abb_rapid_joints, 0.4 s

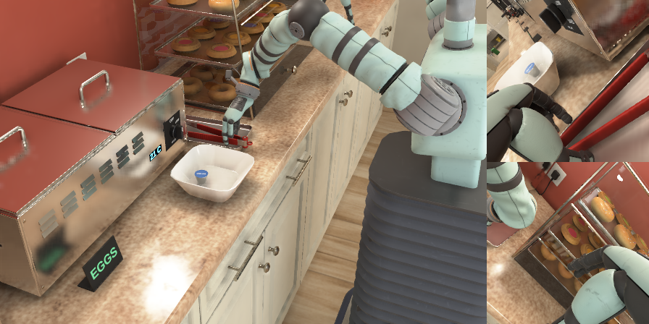R joints 140 72 -84 130 -110 101 -123, 360 -107 299, 0 0 -100, 100 0 0, 81, tips 13 -10 103, 18 89 104, 3 90 105. L joints 127 19 -141 80 143 -82 173, 547 139 32, 9 0 -100, -3 -100 0, 26, tips 13 -13 104, 12 -66 106, 6 -37 62. Torso joints 241. Camera 7 1293 806, 33 -76 -56, -92 -40 0
T_ROB_R: MoveAbsJ [139.9,71.7,-83.6,130.1,-110.2,101.4,-123.1], vmax, fine, tool0;
T_ROB_R: g_MoveTo 80.6;
T_ROB_R: Set_thumb [12.6,-10.3,103.3];
T_ROB_R: Set_index [17.8,89.0,104.3];
T_ROB_R: Set_middle [3.4,89.6,105.3];
T_ROB_L: MoveAbsJ [127.4,18.9,-140.7,79.8,143.5,-82.3,172.9], vmax, fine, tool0;
T_ROB_L: g_MoveTo 25.7;
T_ROB_L: Set_thumb [12.8,-13.1,104.3];
T_ROB_L: Set_index [12.2,-65.6,105.7];
T_ROB_L: Set_middle [5.6,-37.0,61.7];
Set_torso [241.2];

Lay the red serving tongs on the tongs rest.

T_ROB_L: MoveAbsJ [128.8,19.7,-140.4,80.3,144.4,-83.4,172.6], vmax, fine, tool0;
T_ROB_L: g_MoveTo 33.5;
T_ROB_L: Set_thumb [12.8,-5.0,104.3];
T_ROB_L: Set_index [13.2,-73.6,104.7];
T_ROB_L: Set_middle [5.6,-37.1,61.8];
